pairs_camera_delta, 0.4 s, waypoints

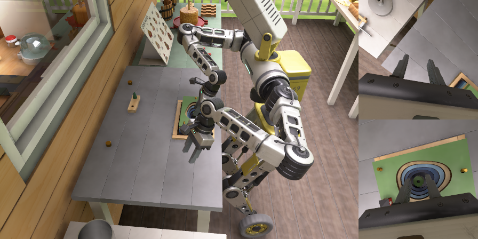R 79 -43 1366, -40 65 64, 10 -67 74, 35. L 35 126 1031, -34 79 52, -38 -62 69, 45. Base. Camera 956, -2 -74 -67

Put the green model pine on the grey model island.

R: position x=-60 y=-50 z=-3 rotation rx=-0.1 ry=-2.1 rz=-1.9 | L: position x=+0 y=+0 z=+0 | base forward=+0 left=+0 turn_left=+0.0
